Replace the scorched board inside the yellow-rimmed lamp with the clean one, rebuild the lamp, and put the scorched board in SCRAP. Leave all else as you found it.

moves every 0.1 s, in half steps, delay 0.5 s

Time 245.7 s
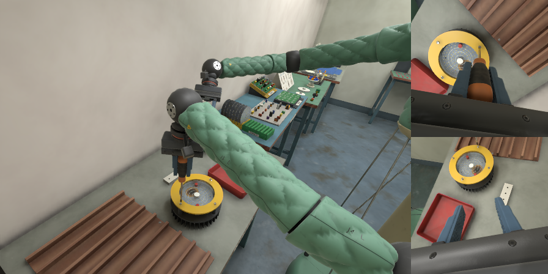C532 R506601451490571430401500514050e625556549 L491609375500600500400500505027e582574288

L499500581501544502500
L500498551500570500500e476468553
L501498514500594500500e480464519
L500496497501608502500e483464504
L503498495502612499500
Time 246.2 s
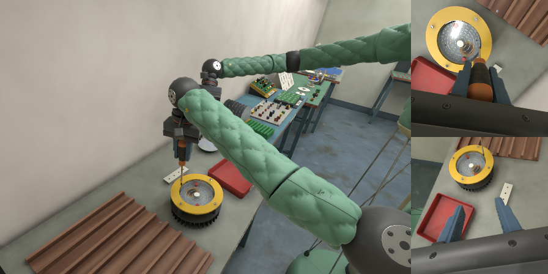C532 R506601451490571430401500514050e625556549 L489609397500600500407500536027e575570304

L502496496502610499500
L503498497500612500500
L502498499500612500500e485468510
L502498499500610500500
L502498499500610500500
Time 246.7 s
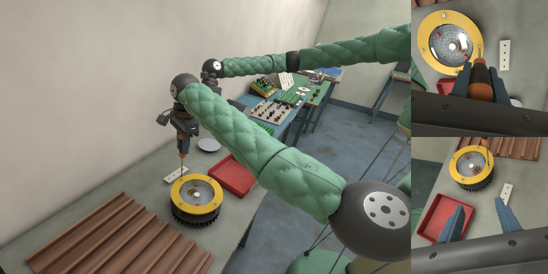C532 R506601451490571430401500514050e624556549 L489610404500600500463500593027e571562306

L503498497500612500500
L503496497500612500500e487472516
L503496497500614500500
L502496499500612500500
L503500497502610499500
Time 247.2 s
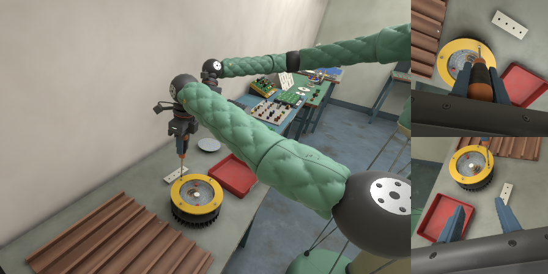C532 R506601451490571430401500514050e625556549 L489611404500600500559500581027e569555304

L500498497500612500500e490478519
L502498496500612500500
L503496497500612500500
L503496497500604500500
L504496499500566500500
